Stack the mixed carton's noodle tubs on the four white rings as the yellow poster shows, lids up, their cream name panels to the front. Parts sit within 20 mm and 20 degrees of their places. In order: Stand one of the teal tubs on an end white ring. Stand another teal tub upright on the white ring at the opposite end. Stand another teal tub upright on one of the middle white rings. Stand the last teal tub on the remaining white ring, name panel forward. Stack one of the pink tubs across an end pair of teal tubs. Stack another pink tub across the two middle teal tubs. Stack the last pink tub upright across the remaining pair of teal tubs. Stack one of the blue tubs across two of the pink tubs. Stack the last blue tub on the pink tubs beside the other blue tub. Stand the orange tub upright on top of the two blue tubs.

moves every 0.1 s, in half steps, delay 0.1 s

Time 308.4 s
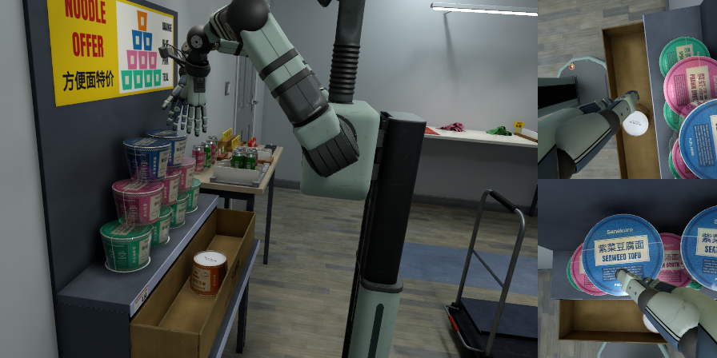C517 R444534542531550419454582533036t558574573i528618584m505628587r481620584e510486591 L445532529453559566463419546036t557426573i528382584m505373588r481380584e493477455

hold
hold
hold
R509516499501504498500 L506516500502502499500
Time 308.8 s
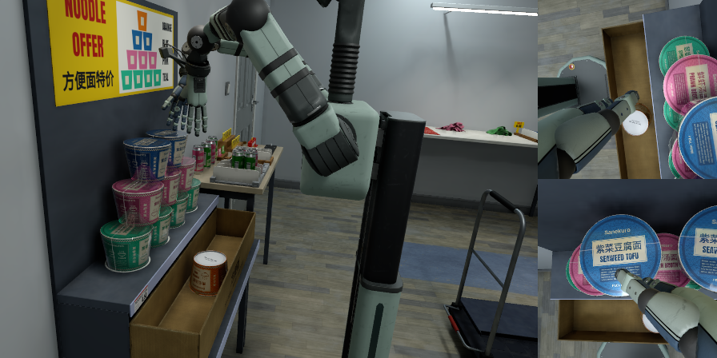C517 R444534543531549419454582533036t558574573i528618584m505628587r481620584e510486591 L445532530453559565463420546036t557426573i528382584m505373588r481380584e493477455

R513538504501508496500 L508540507505506497500
R521568515502512494500 L510570514505510497500
R525590520504516493500 L515592519506512495500
R528602523504518493500 L519602520506512495500
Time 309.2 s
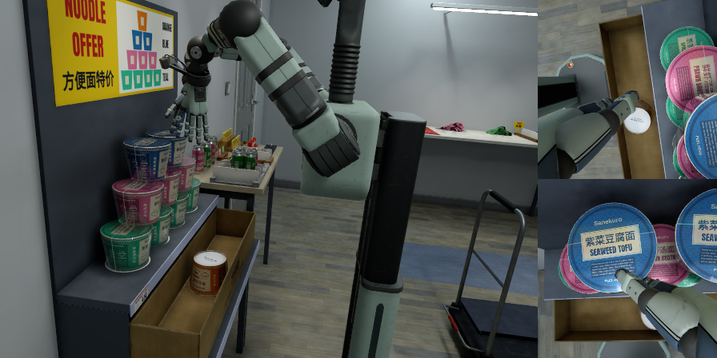C517 R446542544527549418458583536036t558574573i528618584m505628587r481620584e510489596 L447541532457558569463419546036t557426573i528382584m505373588r481380584e489481453

R529604521502516492500 L519604519506514495500
R530602520502516494500 L520604517506512495500
R528604519504516495500 L518606516506512494500
R526606518504514493500 L518606516506512494500
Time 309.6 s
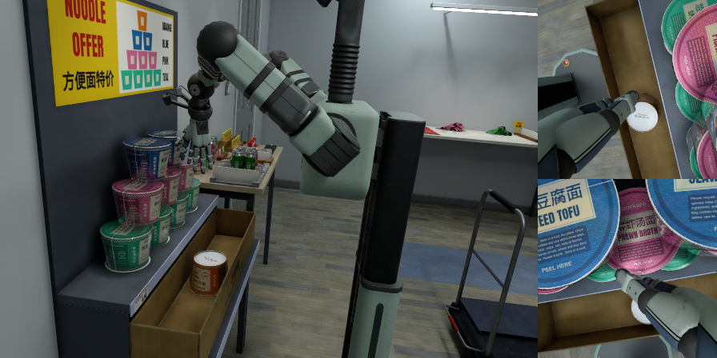C517 R451564549520550416467585542036t558574573i528618584m505628587r481620584e511499606 L451563537466557575464418546036t557426573i528382584m505373588r481380584e479492454

R524606518502514492500 L516606515506512495500
R523604515502514494500 L516608515506510495500
R523604515504512495500 L514606515506508495500
R523606515504512495500 L515606513504508495500
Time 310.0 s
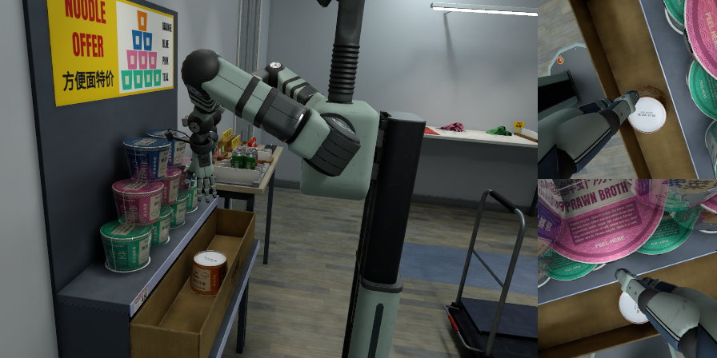C517 R456587553513550415476585546036t558574573i528618584m505628587r481620584e510509611 L454587541475555580465418545036t557426573i528382584m505373588r481380584e471505457

R523604513501512496500 L515606513503510497500
R523606513501512496500e485564508 L515608513505510497500
R521604515504512495500 L514606515506508495500
R519604514503512497500 L513606512504508495500
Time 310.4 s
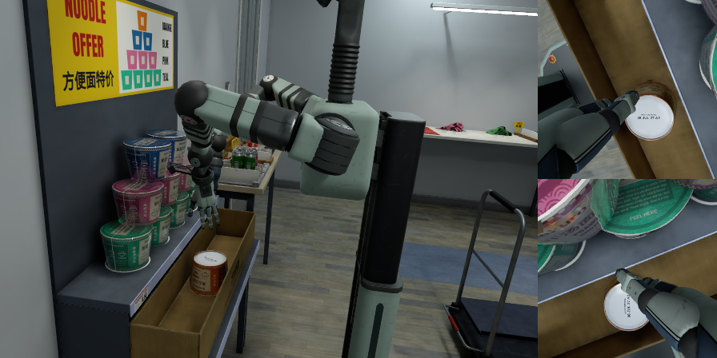C517 R460608556509551414482585549036t558574573i528618584m505628587r481620584e507521613 L457607544481553582465418545036t557426573i528382584m505373588r481380584e467521463

R517600512503510497500 L512602510503506497500
R513582506 L509584505502504499500
R506556500 L506558502
R502528499500502500500 L503528497
